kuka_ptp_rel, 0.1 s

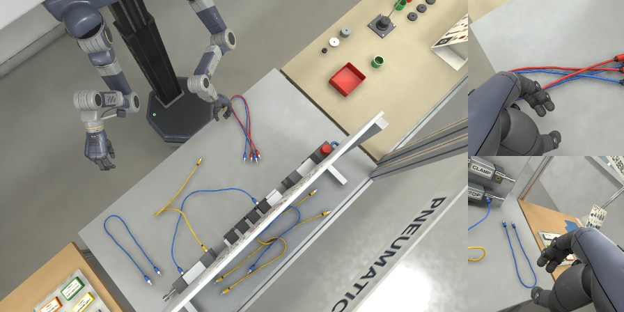R joints 31 30 9 124 -3 -100 -2, 414 -459 1150, 22 -16 -96, 73 -62 28, 27, tips 15 26 125, 24 68 126, 6 68 125, -10 40 66, -22 39 60. L joints -1 41 -54 84 8 -109 138, 501 2 969, 27 -38 -89, -20 -92 33, 27, tips 15 -26 124, 23 -68 125, 6 -68 125, -10 -41 66, -21 -39 59. Torso joints 691. Base. Camera 892 -277 2173, -18 16 -97, 67 74 0

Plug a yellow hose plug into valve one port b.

L: PTP_REL {A1 1.15, A2 -0.25, A3 -1.29, A4 0.63, A5 -0.21, A6 0.01, A7 -3.26}
L: GRIP(27.0)
